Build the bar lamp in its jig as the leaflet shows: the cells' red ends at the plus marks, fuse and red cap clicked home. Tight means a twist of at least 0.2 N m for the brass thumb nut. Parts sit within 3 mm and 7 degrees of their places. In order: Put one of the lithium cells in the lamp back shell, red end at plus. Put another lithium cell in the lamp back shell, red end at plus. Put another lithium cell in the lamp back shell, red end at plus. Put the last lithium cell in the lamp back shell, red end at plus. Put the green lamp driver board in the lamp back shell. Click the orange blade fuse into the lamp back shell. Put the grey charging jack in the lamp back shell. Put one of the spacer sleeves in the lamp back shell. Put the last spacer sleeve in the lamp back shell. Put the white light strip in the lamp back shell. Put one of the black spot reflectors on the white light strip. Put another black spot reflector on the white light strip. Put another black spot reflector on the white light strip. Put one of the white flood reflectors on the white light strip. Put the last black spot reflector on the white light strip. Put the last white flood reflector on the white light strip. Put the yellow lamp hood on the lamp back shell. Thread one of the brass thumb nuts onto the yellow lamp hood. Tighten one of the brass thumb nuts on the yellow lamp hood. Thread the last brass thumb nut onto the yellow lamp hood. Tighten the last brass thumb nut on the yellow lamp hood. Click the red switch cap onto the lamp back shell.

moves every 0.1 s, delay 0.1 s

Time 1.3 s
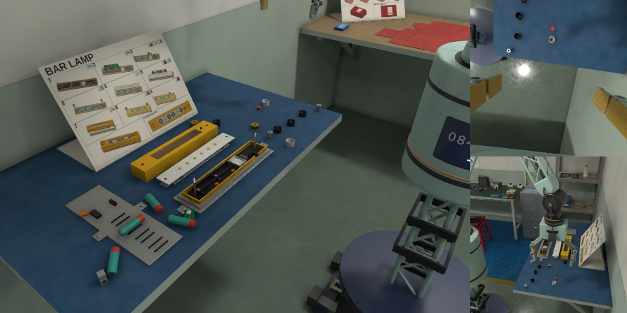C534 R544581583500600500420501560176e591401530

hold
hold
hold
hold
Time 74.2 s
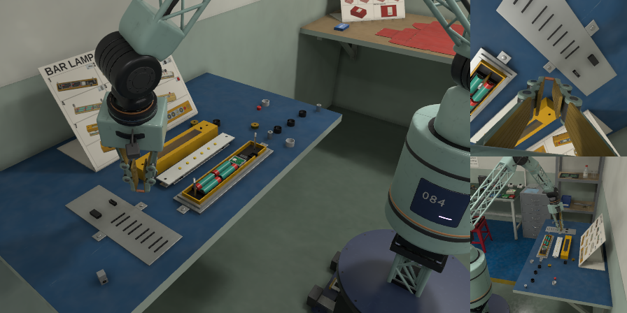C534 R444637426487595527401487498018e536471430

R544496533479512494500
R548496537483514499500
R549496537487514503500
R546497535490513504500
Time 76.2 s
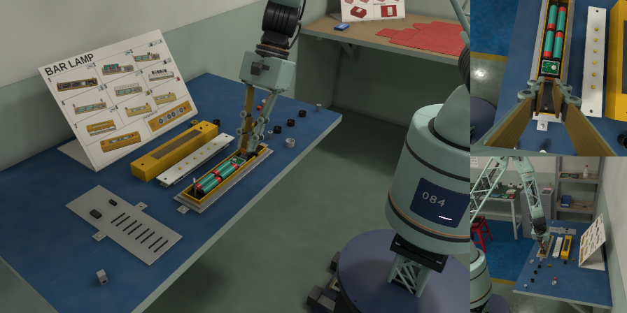C534 R509640474476592468420500560018e561449491

R500504499500500499500
R500505499
R500505500
R500506500
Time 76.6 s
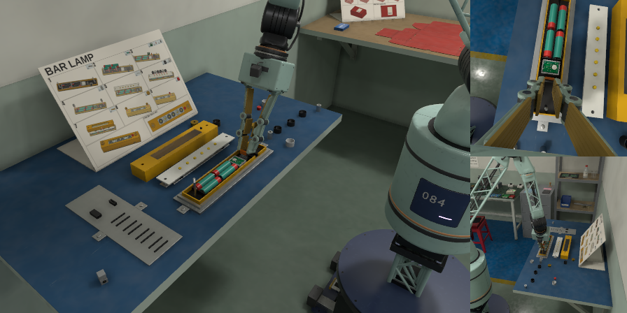C534 R509642474477592468420500560018e560450491

R500507500
R500509500
R500510500
hold
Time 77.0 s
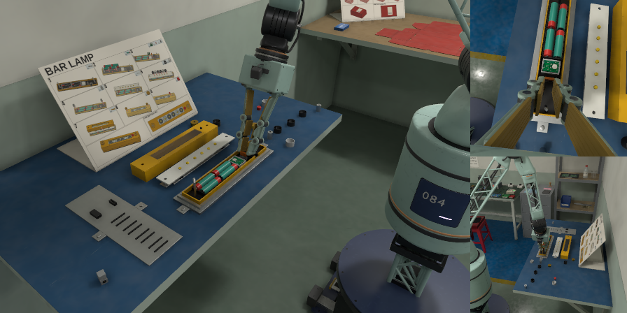C534 R509643474476592468420500560018e558452492

R500500500500500500500
R500500500501500499500
hold
hold
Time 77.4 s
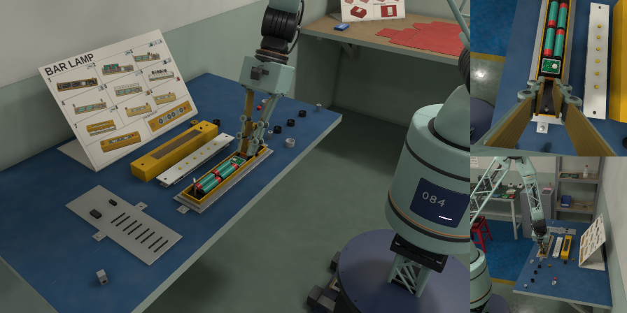C534 R509644474476592468420501560018e558452492

hold
hold
R500501499500501500510
R500501499501501500505
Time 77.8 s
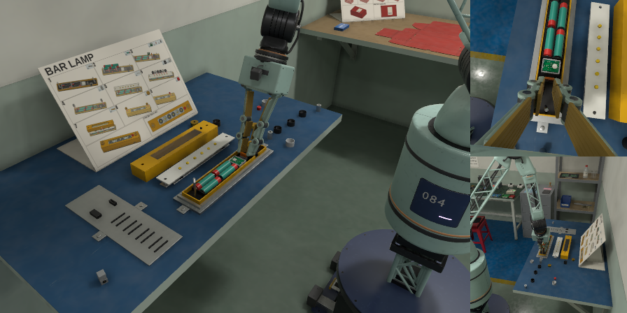C534 R509644474476592468420500560018e558452492

hold
R500500500
R500498500
R500488500
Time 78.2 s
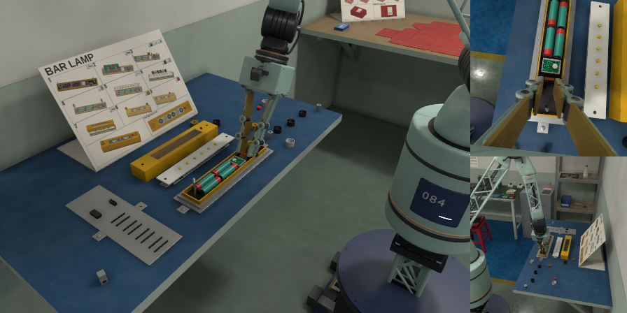C534 R509644474476592469421500561023e558452491

R499478499500499500500
R496471493504492500500
R490471485507485501500
R481477472509483502500
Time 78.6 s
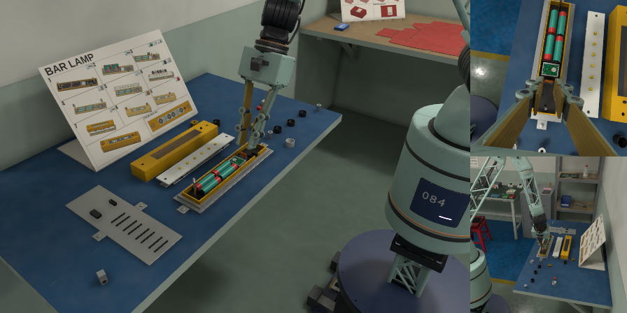C534 R508635473477593470418498557023e565446487

R472486461509483501500
R466492452508484501500
R465495450506485501500
R465498448504487501500
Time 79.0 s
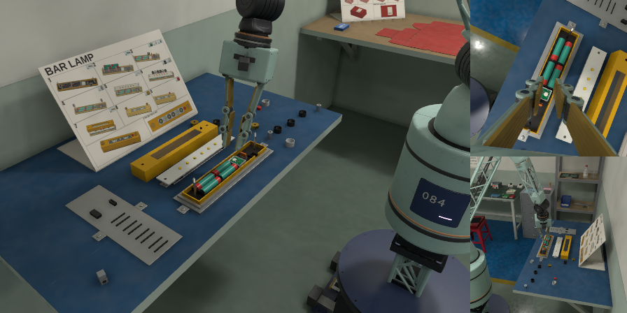C534 R497628457483596477406491533023e567443470

R463500447504488501500
R463500448504487501500
R464501447504485501500
R464502447504483501500
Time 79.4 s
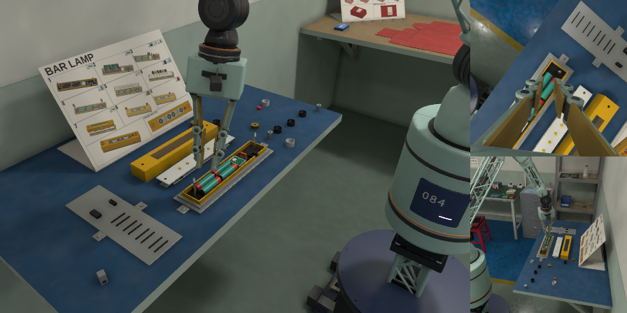C534 R481628434488598483401490513023e559448454

R464502447504483501500
R464502448504484501500
R464502448503484501500
R464503447503485501500
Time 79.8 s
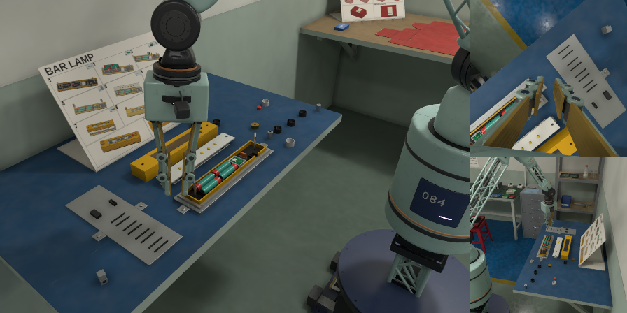C534 R467628414492599489401491489023e549457438

R464504447502488501500
R464506447502488500500
R464508449502486500500
R467511452502484500500
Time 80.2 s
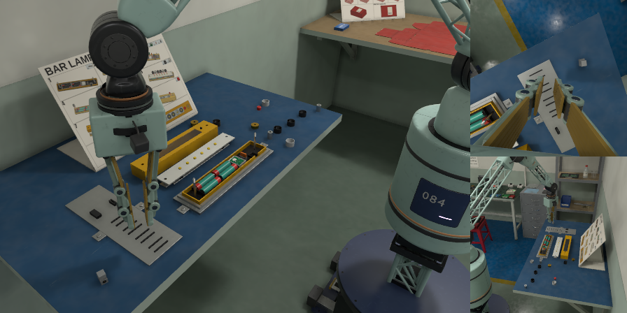C534 R449629388497600495406495466023e539471422

R471513458503483499500
R479515469502486499500
R488517482501491500500
R495511493499495502500
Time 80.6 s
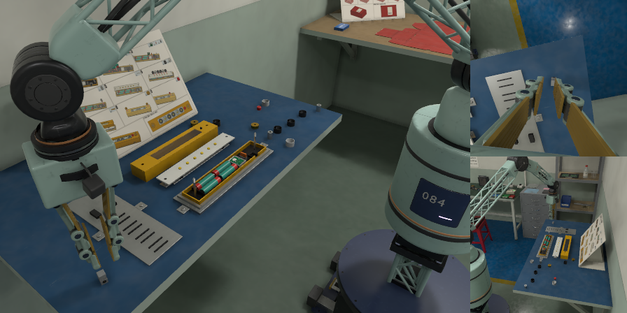C534 R437634370502600501417502445023e529488409

hold
hold
R500500501
hold
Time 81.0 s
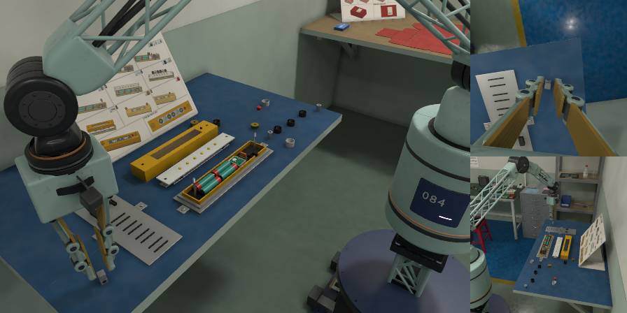C534 R436637368500600501419500441023e528491407

hold
R500506500499499500505
R500512500
R500515500
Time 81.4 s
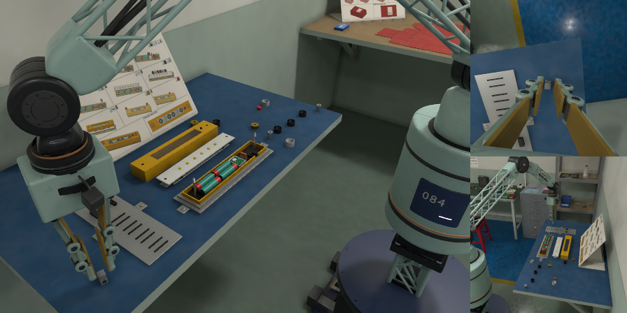C534 R436637368500600500419500441023e528491408

R501513500
R500511500
R500510500
hold
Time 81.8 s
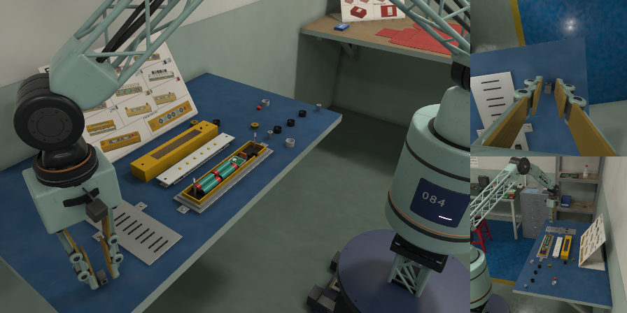C534 R436644368500600499420500440028e526494407

hold
hold
hold
R500501500500499500472
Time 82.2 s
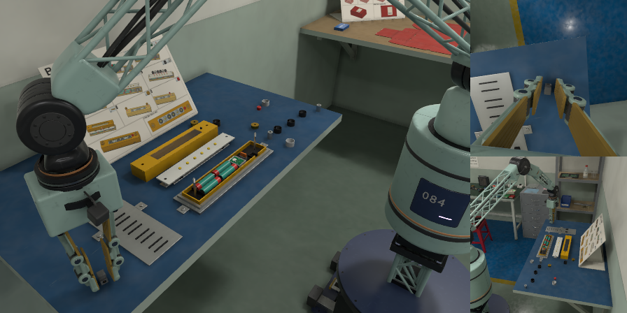C534 R436645368500600499420500440028e526494407

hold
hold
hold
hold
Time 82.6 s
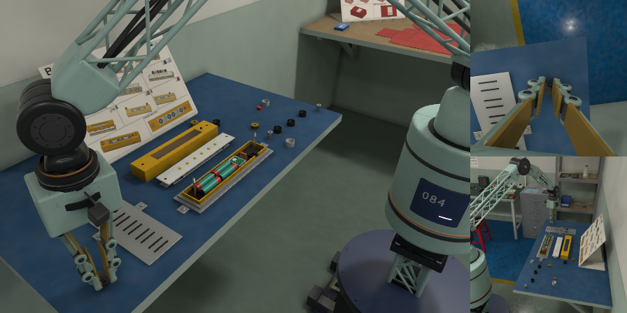C534 R436646368500600499420500440016e526494407

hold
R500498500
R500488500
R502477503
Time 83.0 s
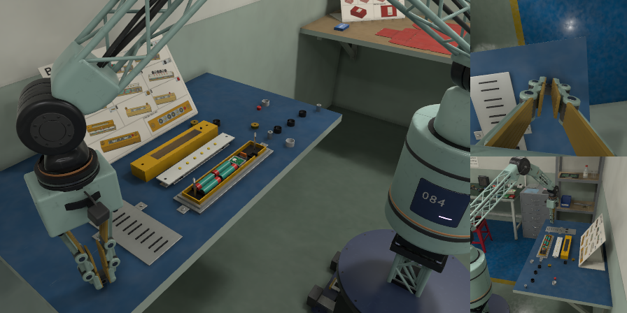C534 R436645368500600499420500440013e526494407

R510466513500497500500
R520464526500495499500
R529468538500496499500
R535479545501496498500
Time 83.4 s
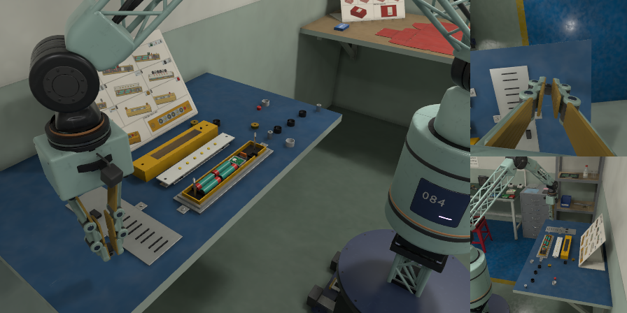C534 R442630376498600499423498436014e532482412

R538488549501496498500
R540493551501497497500
R540497551502497497500
R539498551502497497500
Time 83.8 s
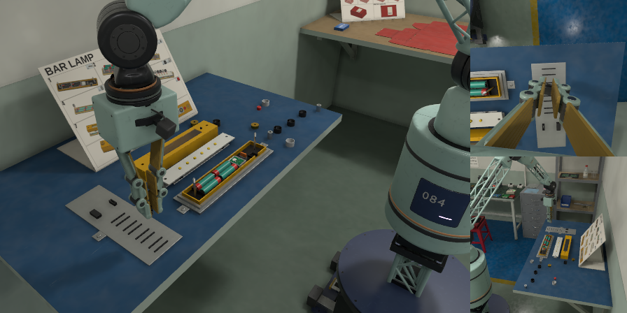C534 R459625397498600498427497432013e544465425

R539498551502497498500
R539499551502497498500
R539500550502497497500
R539500551502497497500
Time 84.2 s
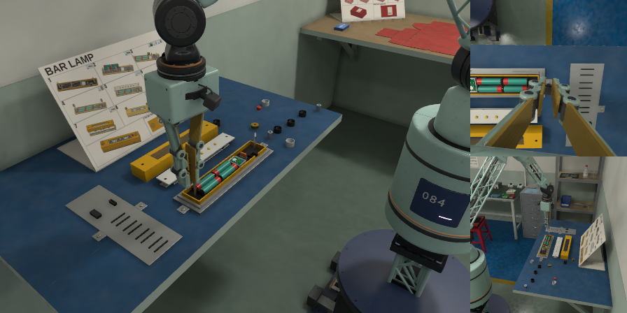C534 R476625420498600498430497428013e554454437

R539500550502497498500
R539500550502497498500
R540501551502497498500
R539503551502497498500
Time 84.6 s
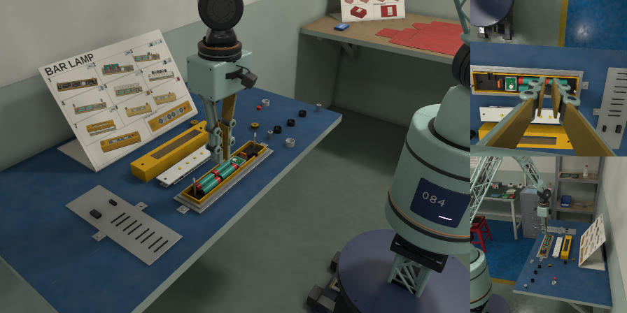C534 R493625442498600498434497425013e563446450

R539508550502497498500
R537513548502497498500
R531520541502497498500
R524524532502497498500
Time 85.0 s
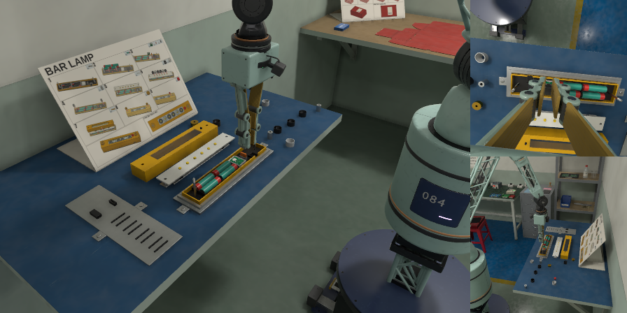C534 R510629463499600498438497422013e569441462

R514525519503498498500
R506521508
R501512501
R500504500
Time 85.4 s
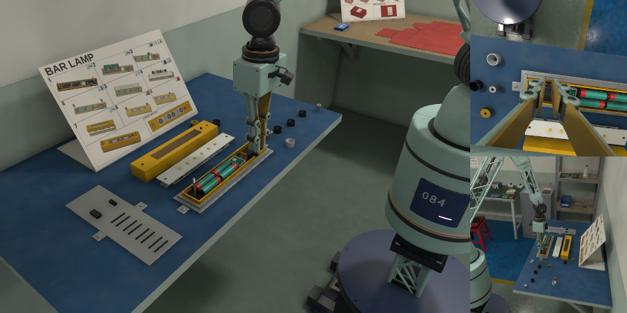C534 R515638470501600499439500420013e563445468

hold
hold
R500501500
R500504501499500500500
R500506501
